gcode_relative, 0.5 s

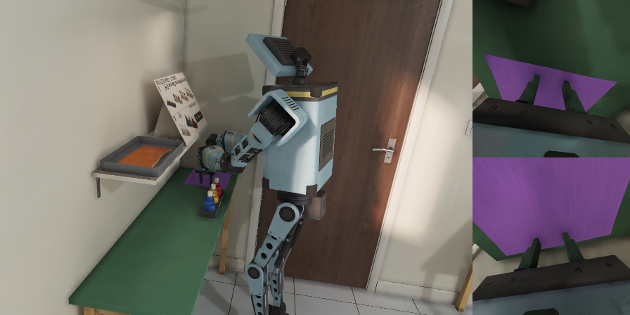R 561 -215 27, 9 -21 -97, 93 36 0, 44. L 488 -41 22, 10 -26 -96, 93 36 0, 45. Base. Camera -476 1475 804, 43 -84 -33, -87 -48 9

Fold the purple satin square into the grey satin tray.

T1 G91 G1 X3.8 Y-2.9 Z-12.3
T2 G91 G1 X5.7 Y-3.4 Z-11.0
